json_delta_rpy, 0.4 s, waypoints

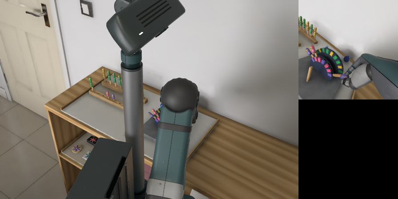R 22 593 106, -19 15 -97, 22 97 10, 1, tips 15 35 124, 16 57 125, 7 44 72. Base. Camera 156 -469 1075, -20 76 -62, 97 26 0

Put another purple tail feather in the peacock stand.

{"arm": {"position": {"x": -3.2, "y": 3.0, "z": -1.9}, "grip": 0.00, "thumb": {"thumb_x": -0.3, "thumb_y": 1.3, "thumb_z": -0.8}, "index": {"index_x": -0.1, "index_y": -1.5, "index_z": -0.3}, "middle": {"middle_x": 0.0, "middle_y": -0.1, "middle_z": -0.2}}}
